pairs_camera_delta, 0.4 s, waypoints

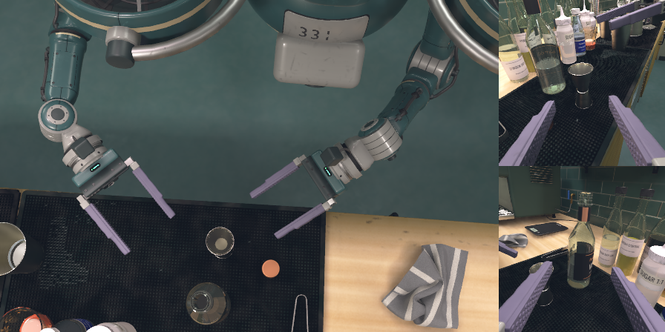R -168 103 854, 63 78 0, -77 62 -16, 80. L 36 82 927, -80 56 20, -51 -82 24, 72. Camera 1015, -1 -28 -96

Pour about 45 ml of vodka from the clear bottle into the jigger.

done
